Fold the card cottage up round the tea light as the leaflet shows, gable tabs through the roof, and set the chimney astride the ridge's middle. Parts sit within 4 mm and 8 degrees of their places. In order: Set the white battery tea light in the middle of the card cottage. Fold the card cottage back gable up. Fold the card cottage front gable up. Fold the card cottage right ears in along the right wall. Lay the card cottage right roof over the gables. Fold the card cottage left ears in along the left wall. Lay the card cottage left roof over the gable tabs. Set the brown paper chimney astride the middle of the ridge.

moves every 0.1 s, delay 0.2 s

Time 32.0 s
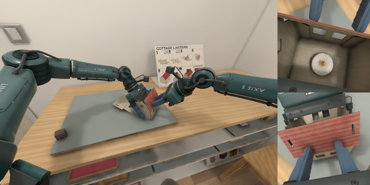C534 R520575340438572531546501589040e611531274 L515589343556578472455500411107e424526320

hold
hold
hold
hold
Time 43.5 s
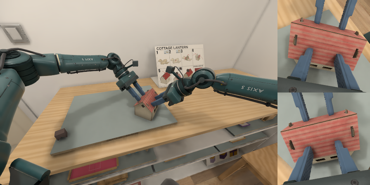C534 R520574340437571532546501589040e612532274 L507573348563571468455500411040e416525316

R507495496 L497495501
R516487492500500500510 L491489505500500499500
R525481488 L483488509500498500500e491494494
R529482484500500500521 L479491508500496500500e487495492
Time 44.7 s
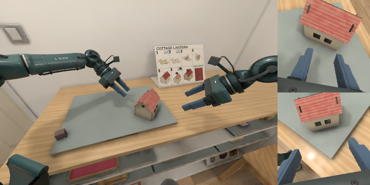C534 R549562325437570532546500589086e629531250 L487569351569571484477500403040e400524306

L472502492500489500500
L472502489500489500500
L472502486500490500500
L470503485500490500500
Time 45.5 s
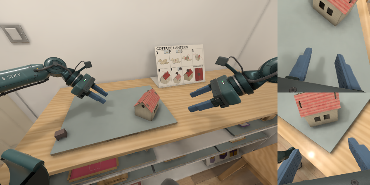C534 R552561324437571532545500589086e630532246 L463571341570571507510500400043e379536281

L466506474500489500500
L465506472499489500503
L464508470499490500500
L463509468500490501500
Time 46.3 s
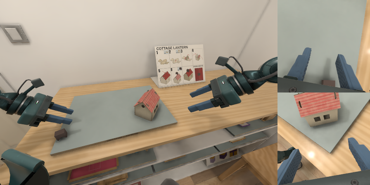C534 R552561324437571532545500589086e630532246 L433577317564570530542501409046e375565238

L484505482
L494502493
hold
hold
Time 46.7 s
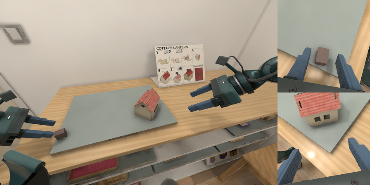C534 R552561324437571532545500589086e630532246 L423579307562570535550500413046e383573221

L505509503
L509518505
L509522505
L506519504e503504498
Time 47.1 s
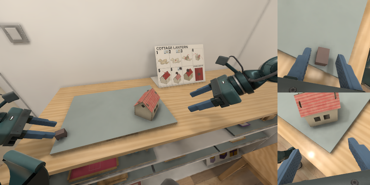C534 R552561324437571532545500589086e630532246 L424582308562571535549500413046e383573220

L504512502e503505498
hold
hold
L500500500500499501497
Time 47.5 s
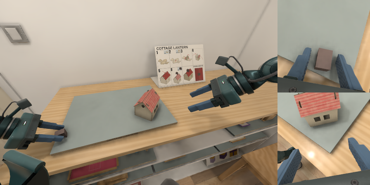C534 R552561324437571532545500589086e630532246 L427589309562570535549500413046e384574220

L500500500
L500500500500500500497
hold
L500500500500500500497
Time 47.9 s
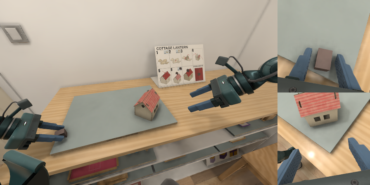C534 R552561324437571532545500589086e630532246 L427589309561571535550500413040e384574219

L500499500500500500500
L500500500500500500497
hold
L500500500500500500497
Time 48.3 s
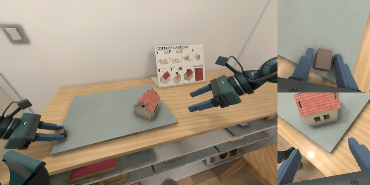C534 R552561324437571532545500589086e630532246 L427589309561571535550500413034e384574219

hold
L500500500500500500497
hold
L500500500500500500497
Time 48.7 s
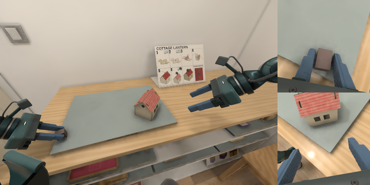C534 R552561324437571532545500589086e630532246 L427589309561571535550500413028e384574219

hold
L500500500500500500497
hold
L500500500500500500497
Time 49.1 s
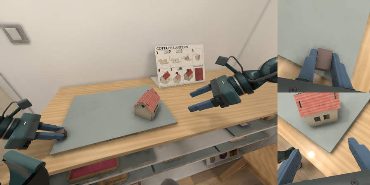C534 R552561324437571532545500589086e630532246 L427589309561571535550500413024e384574219

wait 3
L501487500500503500500
L504475501500507500500e490494517
L508471502500510500500e487492525
L512473503500511500500e487490528
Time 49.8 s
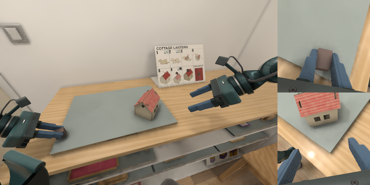C534 R552561324437571532545500589086e630532246 L427585309562571533547500412024e383574220

L518475506500512500500
L523477509500512499500
L530480511500512499500
L536481513500511500500
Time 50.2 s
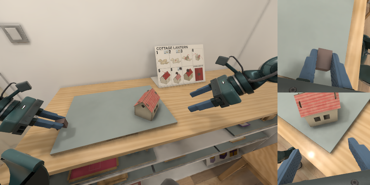C534 R552561324437571532545500589086e630532246 L433574311567571523532500405024e377569232

L541482516500511500500
L544482518500512499500
L547484519500512499500
L549486520501512500500
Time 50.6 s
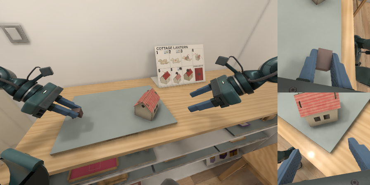C534 R552561324437571532545500589086e630532246 L449566317569571511515500401024e372558250

L551487521501511500500
L552488521501511499500
L551491521500511499500e529459552
L550492521500512499500e534461548
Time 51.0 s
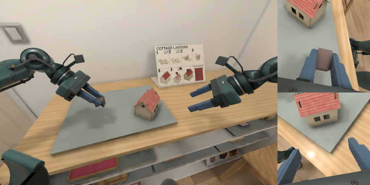C534 R552561324437571532545500589086e630532246 L470560325570571498498500400024e375540274

L548493520501512499500e538470545
L546496519501511499500e540480541
L542498517500511499500e540486536
L539500516500511500500
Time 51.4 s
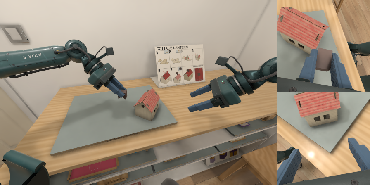C534 R552561324437571532545500589086e630532246 L491557333569571486480500402024e389524295

L537502515501511500500
L535504514501511499500
L530505512500510499500
L524505510500508500500
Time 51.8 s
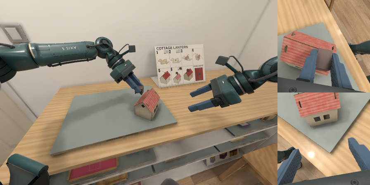C534 R552561324437571532545500589086e630532246 L507557340566571475464500407024e407520309

L514503506500505500500
hold
hold
hold
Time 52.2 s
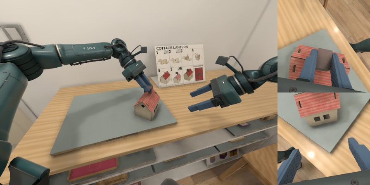C534 R552561324437571532545500589086e630532246 L516558343563571468455499411024e420521317

L500504500
L500508499500501500500
L500510499
L500510500
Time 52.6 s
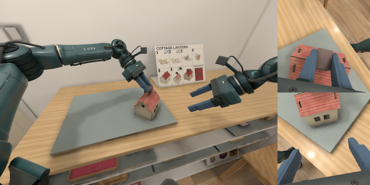C534 R552561324437571532545500589086e630532246 L515559343563571468455500411024e420521317

L500509500
L500506500
L500503500
hold
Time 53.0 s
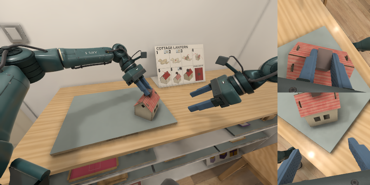C534 R552561324437571532545500589086e630532246 L516563343563571467454500411024e420523317

hold
hold
L500500500500500500518
hold
hold
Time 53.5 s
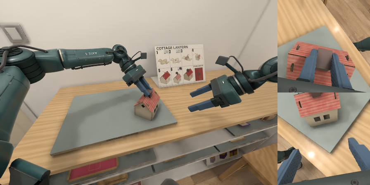C534 R552561324437571532545500589086e630532246 L515564343563571467454500411024e420523317

hold
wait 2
L498494501
L495485503e499491497
L492476505500500500507
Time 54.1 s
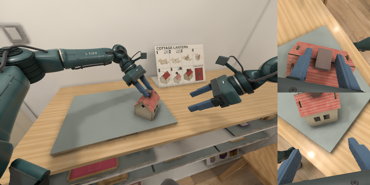C534 R552561324437571532545500589086e630532246 L515564343563571467454500411042e420523317

L489472504
L486470502500500500520
L484471500
L484474498500500500518
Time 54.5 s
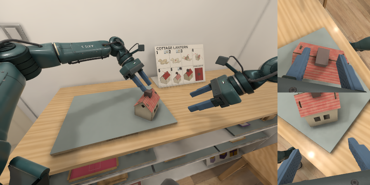C534 R552561324437571532545500589086e630532246 L512555344563571467454500411049e419520316

L485478496
L489485496
hold
hold
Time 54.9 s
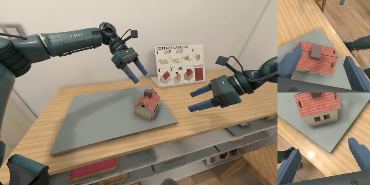C534 R552561324437571532545500589086e630532246 L506544344563571467454500411075e415517313

hold
hold
hold
hold
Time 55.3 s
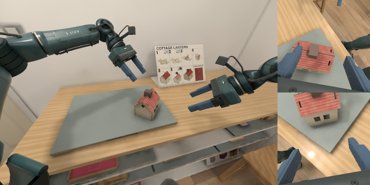C534 R552561324437571532545500589086e630532246 L504542343563571467454500411075e414516312

hold
hold
hold
hold
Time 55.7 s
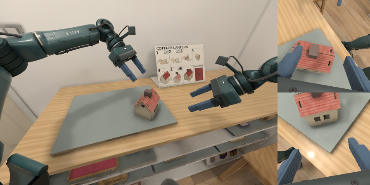C534 R552561324437571532545500589086e630532246 L504542343563571467454500411075e414516312

hold
hold
hold
hold
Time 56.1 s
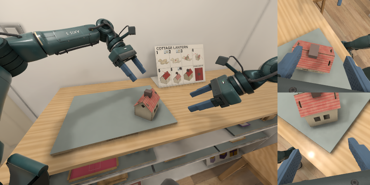C534 R552561324437571532545500589086e630532246 L504542343563571467454500411075e414516312

done
